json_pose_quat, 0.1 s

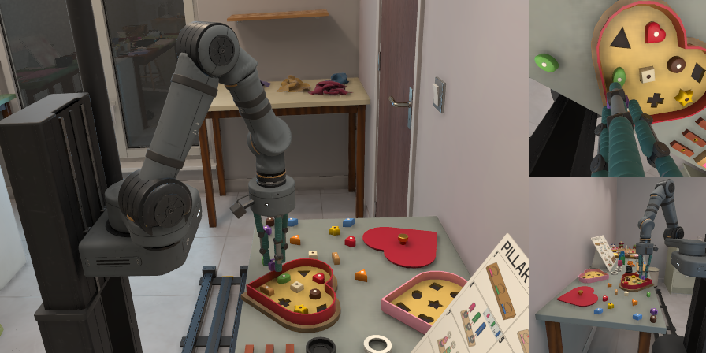R 338 47 77, 0 1 -100, 98 -20 -1, 26. Base. Camera 404 -950 696, -7 92 -38, 100 6 -6
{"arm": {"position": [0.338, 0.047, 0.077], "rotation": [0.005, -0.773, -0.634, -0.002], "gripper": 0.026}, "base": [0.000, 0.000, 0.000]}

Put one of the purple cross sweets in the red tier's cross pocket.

{"arm": {"position": [0.351, -0.001, 0.073], "rotation": [0.000, -0.787, -0.617, 0.002], "gripper": 0.023}}
